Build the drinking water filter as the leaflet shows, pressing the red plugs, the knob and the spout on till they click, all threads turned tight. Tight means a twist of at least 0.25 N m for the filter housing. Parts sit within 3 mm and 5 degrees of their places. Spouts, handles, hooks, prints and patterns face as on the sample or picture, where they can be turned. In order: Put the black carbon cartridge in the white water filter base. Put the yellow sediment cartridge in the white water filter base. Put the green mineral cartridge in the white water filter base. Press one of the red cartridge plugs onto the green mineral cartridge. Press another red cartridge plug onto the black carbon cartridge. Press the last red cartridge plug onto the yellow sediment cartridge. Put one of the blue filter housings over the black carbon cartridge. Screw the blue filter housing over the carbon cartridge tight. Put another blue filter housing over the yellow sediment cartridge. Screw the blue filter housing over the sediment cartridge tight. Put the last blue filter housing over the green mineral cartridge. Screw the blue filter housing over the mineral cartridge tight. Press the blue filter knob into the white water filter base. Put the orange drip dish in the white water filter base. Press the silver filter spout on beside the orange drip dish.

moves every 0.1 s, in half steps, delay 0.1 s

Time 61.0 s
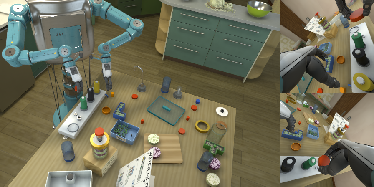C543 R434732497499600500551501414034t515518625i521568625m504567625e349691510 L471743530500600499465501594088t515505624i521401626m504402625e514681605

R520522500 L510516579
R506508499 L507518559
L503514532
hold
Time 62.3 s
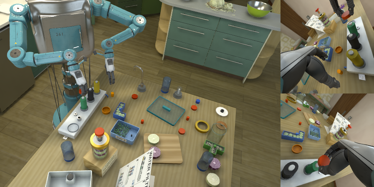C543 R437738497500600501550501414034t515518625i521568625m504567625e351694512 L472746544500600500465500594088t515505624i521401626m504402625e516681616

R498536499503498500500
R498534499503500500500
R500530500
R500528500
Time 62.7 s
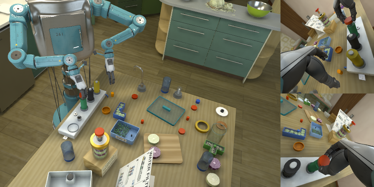C543 R436744497500600503551502414034t515518625i521568625m504567625e350697513 L472746544500600500465500594088t515505624i521401626m504402625e516681616

R500524500
R500514500
hold
hold
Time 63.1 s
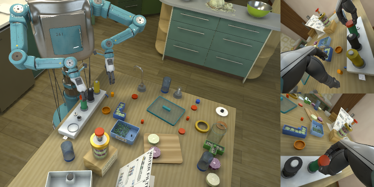C543 R436748497500600503551502414034t515518625i521568625m504567625e350699514 L472746544500600500465500594088t515505624i521401626m504402625e516681615

R500510500t504533491i499480494m501489496
R500520500t505542484i499474490m501486494
R499526502t505543484
R499532502t505543484i499473490m500486494e499506502
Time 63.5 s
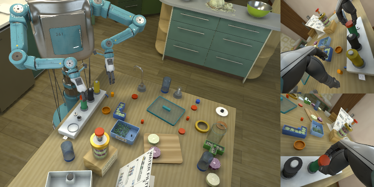C543 R437749497501600502551501414032t515519624i521567625m505566624e350699514 L472746544500600500465500594088t515505624i521401626m504402625e516681616

R499532502t504543484m500487496e499506502
hold
hold
hold
hold
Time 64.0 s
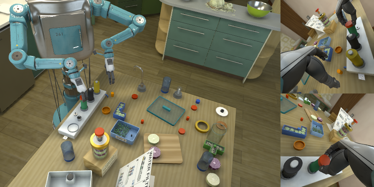C543 R437749497502600502551501414032t514519624i522567625m505566624e350699514 L472746544500600500465500594088t515505624i521401626m504402625e516681615

hold
R498530503
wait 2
R496524502
R496518502
R496514502
R496508502
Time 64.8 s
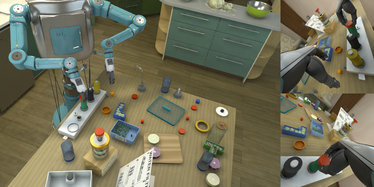C543 R437749497501600502551501414032t514520624i522567625m505566625e350699514 L472746544500600500465500594088t515505624i521401626m504402625e517681616

hold
R497508500
hold
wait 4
R497506500t502523495i498485496m500493498 L500488500500510500500
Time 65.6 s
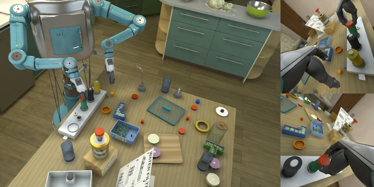C543 R436749497501600502551501414032t514520624i523568625m505567625e349699514 L472746544500600500465500594088t515505624i521401626m504402625e517681616

R497502500t500499500i500499500m500499500 L500476500500522500500
Ri500501500m500501500 L500466500500530500500
Rt500499500i501501500m500502500 L500460500500536500500
Rt500499500i500502500m500502500 L500458500502538501500
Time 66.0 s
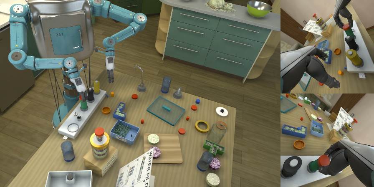C543 R436749497501600502551502414037t514517625i522569626m505568625e349699514 L472741544500600500481500598088t515505624i521401626m504402625e518676620

Ri500502500m500503500 L500458500502538501500
Rt500495500i499509500m500509500 L501458498500536500500
R500496500t501491500i499514500m500514500 L501460498500536500500e503470515
R500474500t501488500i499516500m500517500 L500464500500532500500e503470512
